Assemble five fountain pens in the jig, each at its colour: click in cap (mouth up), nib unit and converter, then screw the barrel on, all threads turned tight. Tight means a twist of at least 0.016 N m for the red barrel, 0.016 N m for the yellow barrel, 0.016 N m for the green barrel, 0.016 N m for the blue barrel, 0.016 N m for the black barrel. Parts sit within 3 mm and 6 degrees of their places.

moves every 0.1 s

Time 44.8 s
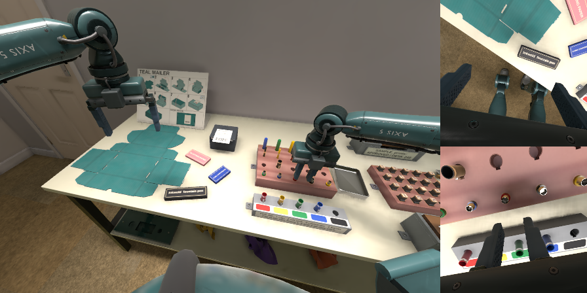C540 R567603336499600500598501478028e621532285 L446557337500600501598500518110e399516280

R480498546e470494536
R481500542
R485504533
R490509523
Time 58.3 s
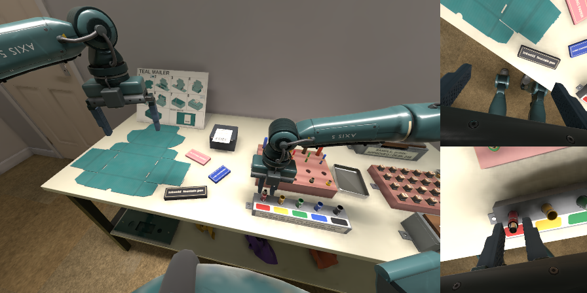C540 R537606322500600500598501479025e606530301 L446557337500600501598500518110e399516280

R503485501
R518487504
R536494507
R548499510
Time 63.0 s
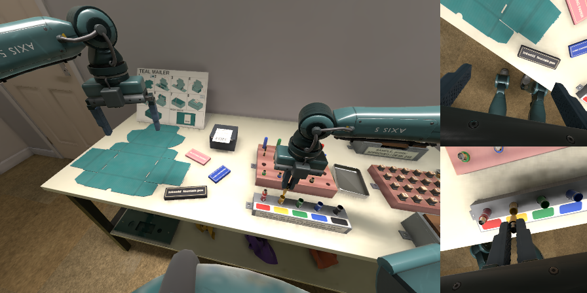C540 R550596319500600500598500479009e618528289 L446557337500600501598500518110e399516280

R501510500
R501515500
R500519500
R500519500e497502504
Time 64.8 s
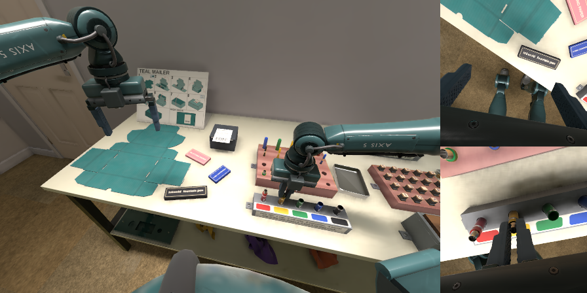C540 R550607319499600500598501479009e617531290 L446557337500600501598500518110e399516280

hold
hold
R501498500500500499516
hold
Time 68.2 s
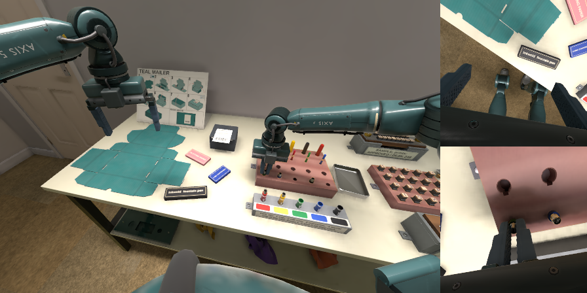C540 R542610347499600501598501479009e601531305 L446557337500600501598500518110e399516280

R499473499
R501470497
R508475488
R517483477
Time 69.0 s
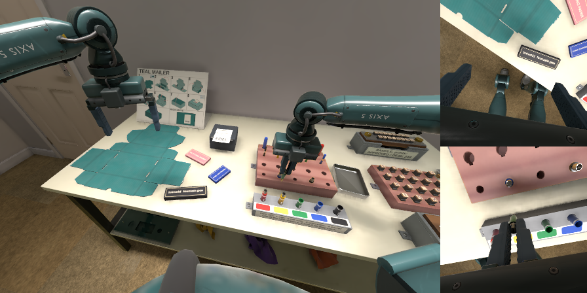C540 R554594330499600501598501479009e617527290 L446557337500600501598500518110e399516280

R524496468
R520499473
R515503480
R510507486
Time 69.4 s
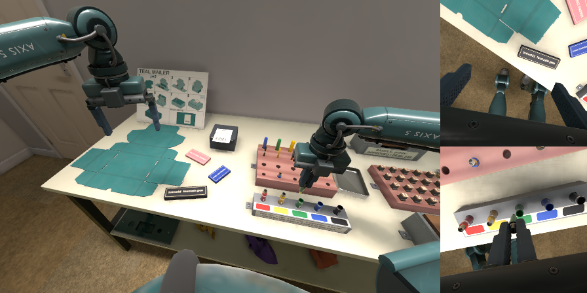C540 R562594319499600501598501479009e626531277 L446557337500600501598500518110e399516280

R505506493499501500500
R501504498
hold
hold
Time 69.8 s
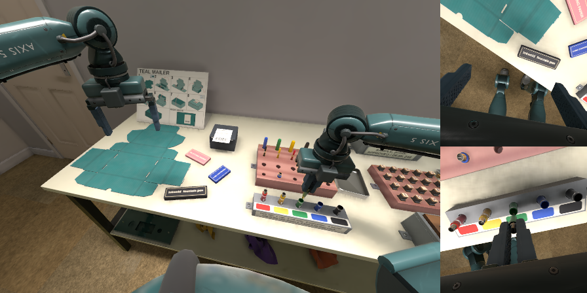C540 R563596317499600500598501478009e627532276 L446557337500600501598500518110e399516280

hold
R500502501
R500505501
R500510500
R501515499
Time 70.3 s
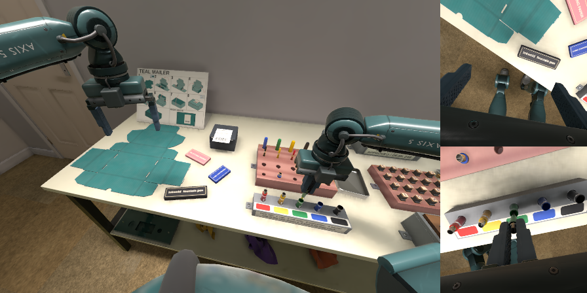C540 R563598317499600500598501478009e627533276 L446557337500600501598500518110e399516280

R501518500
R500519500
R500517500
R500514500
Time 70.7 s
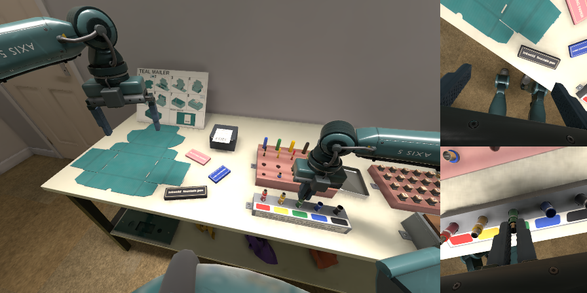C540 R563605317499600500598501478009e626534277 L446557337500600501598500518110e399516280

R500511500
R501510500
R501512500
R501513500
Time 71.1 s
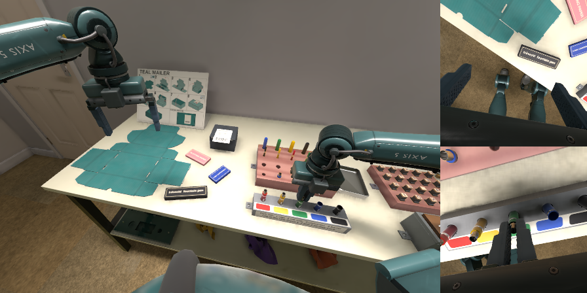C540 R563607317499600501598501478009e626535278 L446557337500600501598500518110e399517280

hold
hold
R501506500e500497500
R501500500
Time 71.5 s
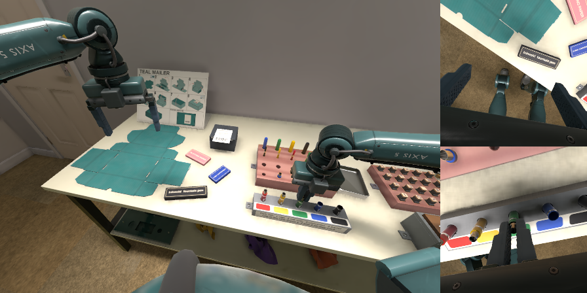C540 R563607317499600500598501478009e626534278 L446557337500600501598500518110e399516280

R501498500
hold
hold
hold
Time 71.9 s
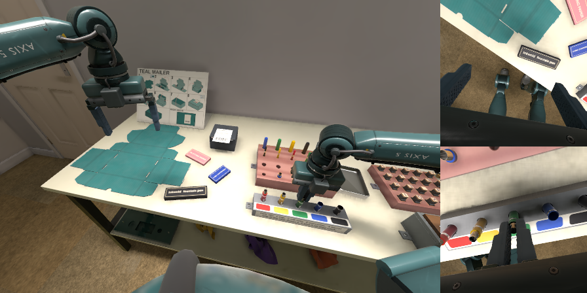C540 R563607317499600500598501478009e626534277 L446557337500600501598500518110e399516280

R501498500500500499516
hold
R500499500
hold
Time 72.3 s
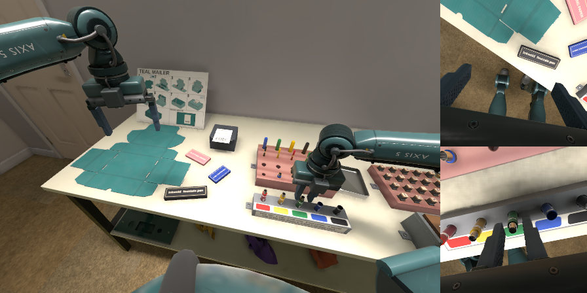C540 R564607317499600500598501478025e626534277 L446557337500600501598500518110e399516280

R500499500
R500492500
R499486503
R495488515
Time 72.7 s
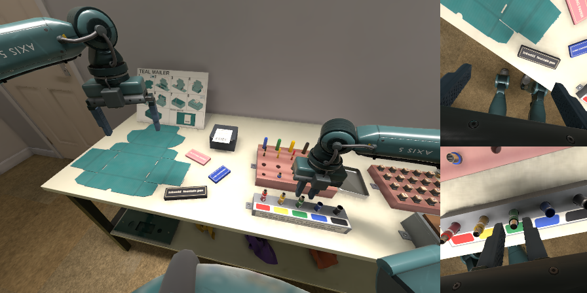C540 R563603318499600501598501478025e626533277 L446557337500600501598500518110e399516280

R491494528
R488500538
R487504541500499500500
R487506539
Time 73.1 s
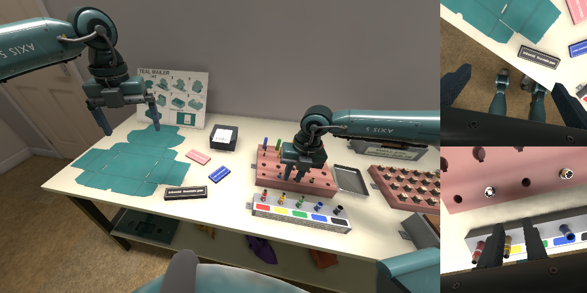C540 R558603334500600500598500479025e618531288 L446557337500600501598500518110e399516280

R489508534e478496525
R492511526
R495513518
R498515509
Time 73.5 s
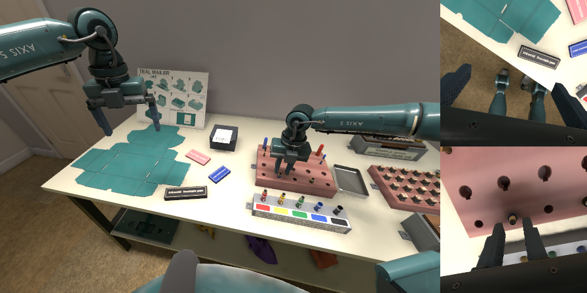C540 R555608344500600500598500479025e611531297 L446557337500600501598500518110e399516280

R500515502
R500511500
R500506500
hold
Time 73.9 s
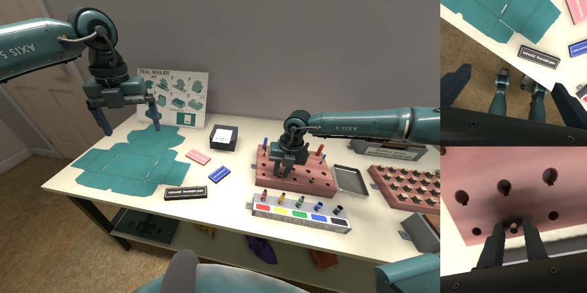C540 R555612344500600500598500479025e610532298 L446557337500600501598500518110e399517280

hold
hold
R500500499500500500475
hold
R500500500
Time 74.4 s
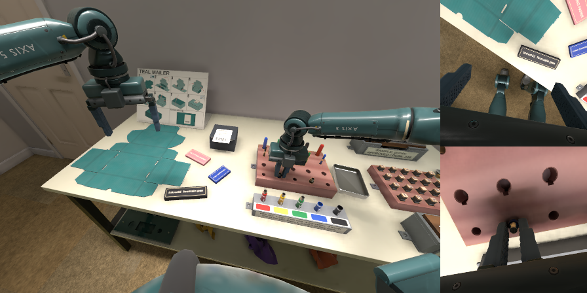C540 R555612344500600500598500479011e610532298 L446557337500600501598500518110e399517280

hold
hold
hold
R500495500
R500486500
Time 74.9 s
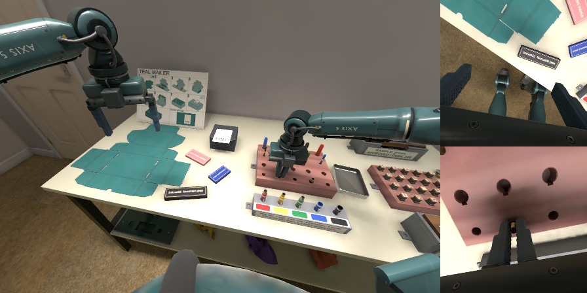C540 R555612344500600500598500479009e610532298 L446557337500600501598500518110e399517280

R500476500
R500470500
R504472494
R512480482
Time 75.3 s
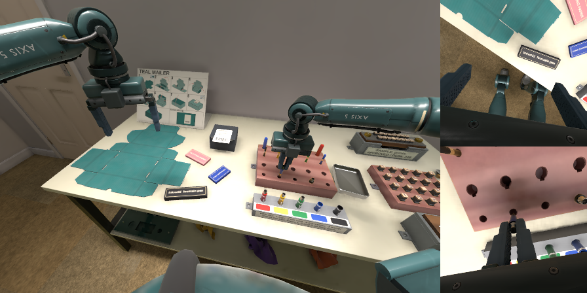C540 R556600343500600501598500479009e612529295 L446557337500600501598500518110e399517280

R521486472
R526489466
R527491463
R526493463
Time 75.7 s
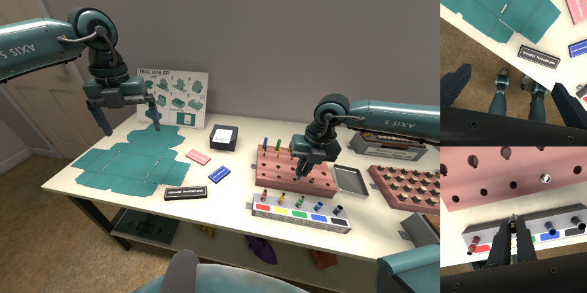C540 R566595329500600501598501479009e623531281 L446557337500600501598500518110e399517280

R525496466
R522498470
R517501476
R512505483
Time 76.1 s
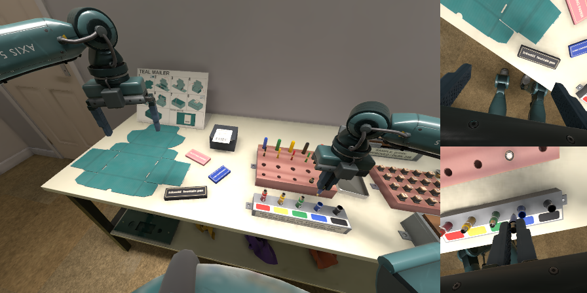C540 R575594317500600501598501479009e631536266 L446557337500600501598500518110e399517280

R508507490
R504505496
R500503499
hold
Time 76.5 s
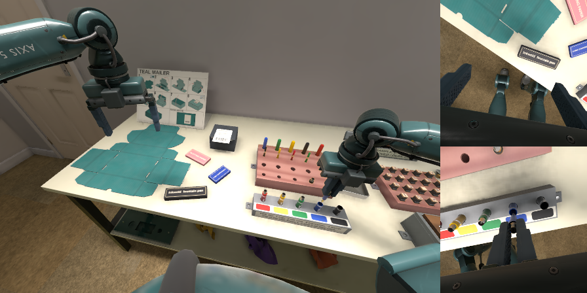C540 R577596314500600501598500479009e632538262 L446557337500600501598500518110e399517280

hold
hold
R500501500
R500504500
R500510500
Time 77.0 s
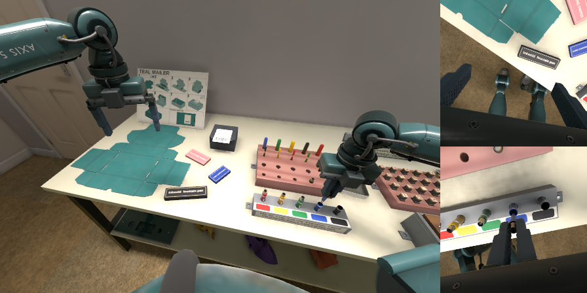C540 R577597314500600501598500479009e632538262 L446557337500600501598500518110e399517280

R500515500
R500518500
R500519500
R501517500
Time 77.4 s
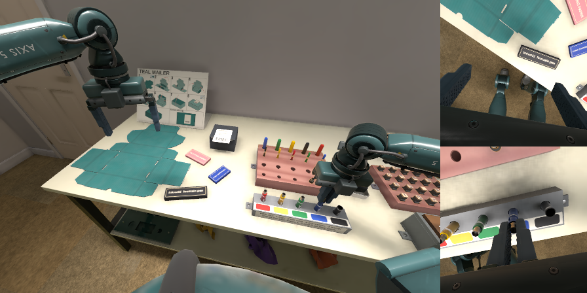C540 R577605314500600500598500479009e632538263 L446557337500600501598500518110e399517280

R500514500
R500511500
R501510500
R501512500
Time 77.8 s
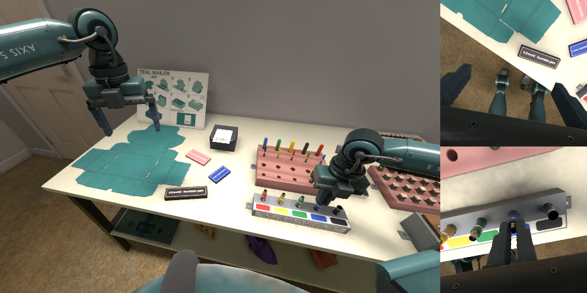C540 R577607314500600501598500479009e632538264 L446557337500600501598500518110e399517280

R501514500
hold
hold
hold
R501506500
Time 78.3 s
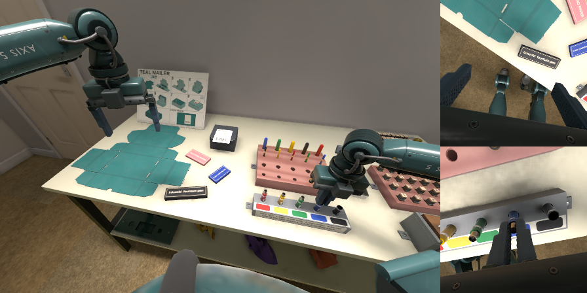C540 R577608314500600501598500479009e632538264 L446558337500600501598500518110e399517280

R501500500
R501498500
hold
hold
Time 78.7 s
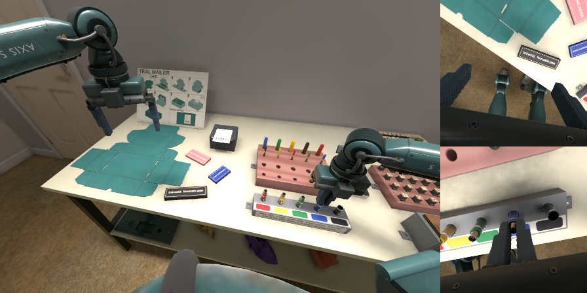C540 R577607314499600501598501479009e632538263 L446557337500600501598500518110e399516280

hold
R500498501500500500516
hold
hold
hold
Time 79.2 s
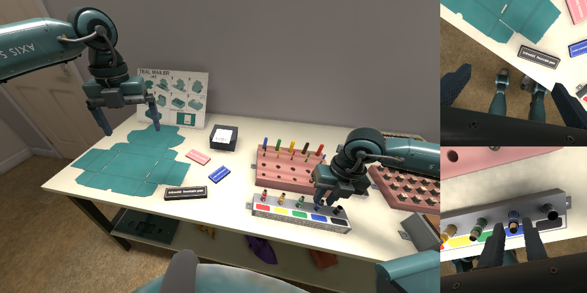C540 R577607314499600501598501479025e632538263 L446557337500600501598500518110e399516280

R500499500
R500492499
R501485503
R504488519
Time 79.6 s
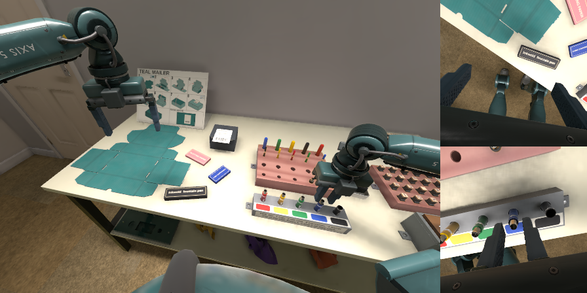C540 R577604314499600501598501479025e632538263 L446557337500600501598500518110e399516280

R507495536
R509503545e489488530 Le500501500
R510508545
R509512537
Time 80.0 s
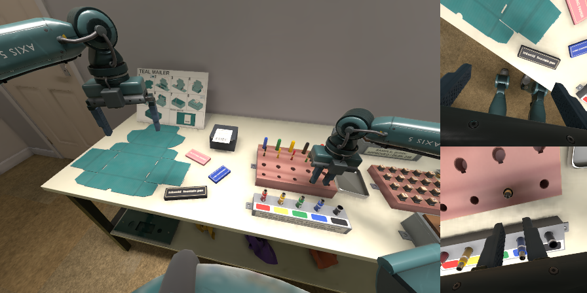C540 R580604332499600501598501479025e628534274 L446557337500600501598500518110e399517280

R505517524
R502517512
R501515504
R501511500
